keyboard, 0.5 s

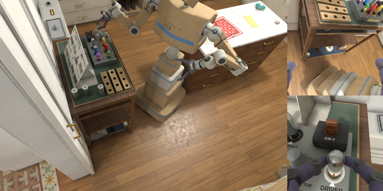R -299 1193 1432, -64 66 -38, -51 0 86, 20, tips 0 -18 145, 0 19 146. L 336 1076 894, -70 67 24, -13 -44 89, 126, tips 0 75 146, 0 -74 147. Base. Camera 2224, 7 85 52, 100 -8 0

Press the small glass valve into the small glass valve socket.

R> d1 f2 x15
